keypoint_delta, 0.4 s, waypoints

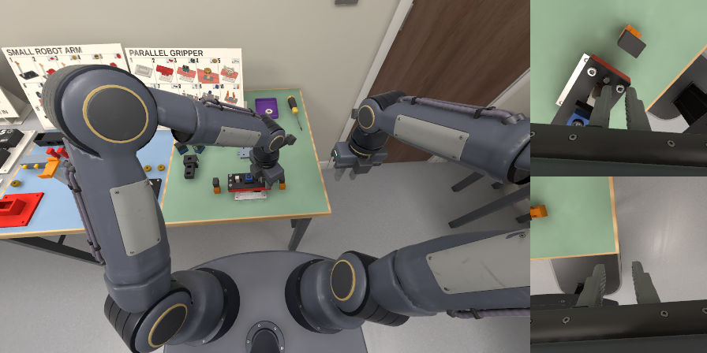R 221 498 313, 0 100 0, 100 0 7, 32. L 3 591 345, 0 100 0, 55 0 -83, 16. Base. Head -4 58. Camera 670, 0 85 53, 100 0 0

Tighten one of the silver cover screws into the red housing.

R500500500500500500500500500 L505499497515501525484501476 B500500500
